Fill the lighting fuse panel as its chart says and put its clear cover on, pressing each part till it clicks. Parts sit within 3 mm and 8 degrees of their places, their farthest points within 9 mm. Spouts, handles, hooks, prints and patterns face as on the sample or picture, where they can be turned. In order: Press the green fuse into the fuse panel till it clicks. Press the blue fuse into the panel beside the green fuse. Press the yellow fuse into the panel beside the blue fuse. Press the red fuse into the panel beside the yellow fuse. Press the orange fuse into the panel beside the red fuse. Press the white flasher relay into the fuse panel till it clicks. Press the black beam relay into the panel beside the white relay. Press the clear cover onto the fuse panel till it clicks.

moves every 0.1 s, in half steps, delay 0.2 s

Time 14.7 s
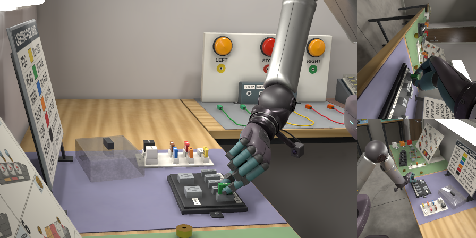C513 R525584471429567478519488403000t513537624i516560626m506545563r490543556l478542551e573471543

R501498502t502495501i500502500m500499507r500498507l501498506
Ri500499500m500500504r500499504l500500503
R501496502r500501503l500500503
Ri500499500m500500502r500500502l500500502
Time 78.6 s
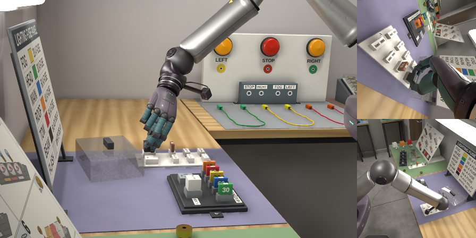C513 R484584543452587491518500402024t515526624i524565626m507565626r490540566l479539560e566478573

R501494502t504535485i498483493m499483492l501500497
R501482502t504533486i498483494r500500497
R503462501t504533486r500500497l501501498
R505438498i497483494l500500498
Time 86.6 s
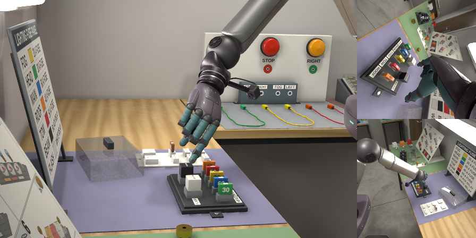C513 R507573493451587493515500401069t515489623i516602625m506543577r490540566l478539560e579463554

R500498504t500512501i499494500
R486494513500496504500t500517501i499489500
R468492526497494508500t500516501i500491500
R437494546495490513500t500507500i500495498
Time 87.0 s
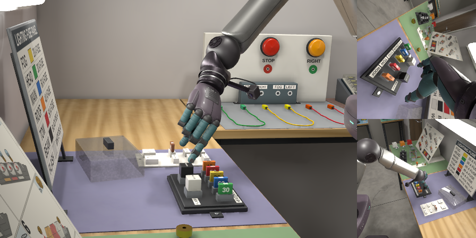C513 R506572494450586493516500401056t515498624i515595627m506543574r490540566l478539560e579463554

R414498563494488516500i500497499e458536543
R396500576493486519500t501513500i501492501m500500499r500500499l501501499
R389500581492484521500t500504500i500495500m501500500r500501500l501501500
R387500584492484521500t501514499i501486499m500500498r500500499l500500499
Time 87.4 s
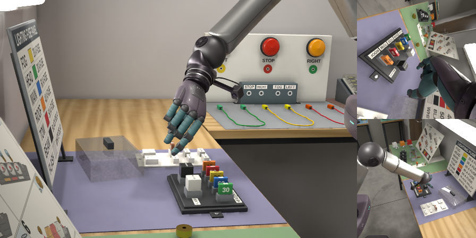C513 R494572502444582487522499402042t515508624i515587626m506543574r490540566l479539560e574468560

R387500584492484521500t500498500i500501499m500500501r500500501l500500501
R387500584492484521500t500496500i500503500m500500501
R393502579492484521500m500500501
R413506565493488519500
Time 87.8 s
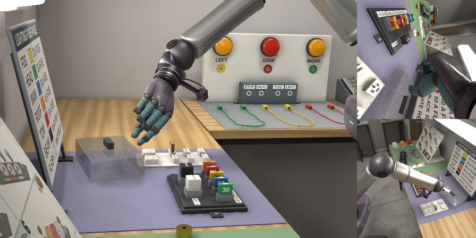C513 R478572513438576479530498405032t516515624i515580625m506543574r490540566l479539560e567475565

R438508548496490515500e466562531
R466506526l500500499
R484502514
hold
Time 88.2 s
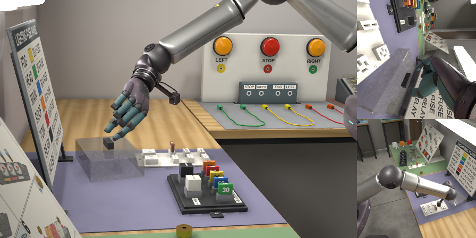C513 R464573523433569472537498407039t515510624i515584625m506543574r490540567l479539560e560486570

hold
hold
R503512501
R501526502t500505500i500495500
R501534502
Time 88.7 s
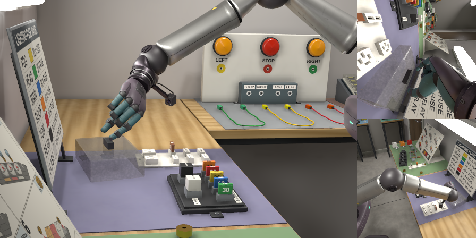C513 R462573524432568472537499407039t516509624i515584625m506543574r490540567l479539559e559489572

R501532502t500505500i500495500
Rt500504500i500495500
Rt500504500i500495500
R503502503i500495500
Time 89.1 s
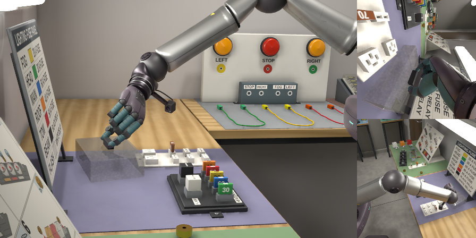C513 R462578524432568472537499407032t516514624i515578625m506543574r490540567l479539559e557492572

Rt500504500i500501500
Rt499500500i500498500
Rt500505500i501493499m500500499r500500499
Rt501509499i501487498m500500497r500500497l500500497
R503496501t501512498i501486497l501500497
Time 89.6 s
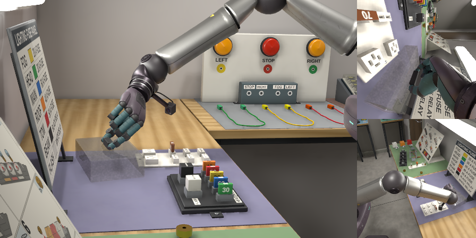C513 R462579524432568472537499407028t515517624i515577626m506543574r490540566l479539559e557492572

R503482501i501487498m500500497r500500497
R503460501t501513498i502486498m500500497r500500497l501501498
R503424501m500500497r500500497l501500498
R509398496m500500497r500500497l500500498
R535398480498502501500m500500497r500500497l500500498
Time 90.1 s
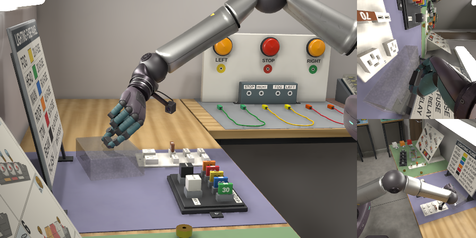C513 R462576524432568472537499407026t515518624i515575625m506543570r490540562l479540556e558489572

R563416459498506501500
R590448442500510500500m500500497r500501497l500501498e563414494
R605472431500510500500
R613490425500512500500
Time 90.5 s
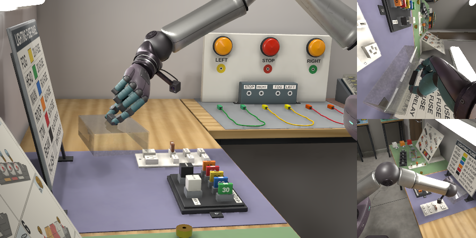C513 R466563522431567472536498407026t515518624i516574625m506543567r490540559l479540553e564480570

R617496423500512500500m500501498r499501499l500501499
R619498422500512500500
R617498423500512500500
R617498423499512498500m500501499r500501499
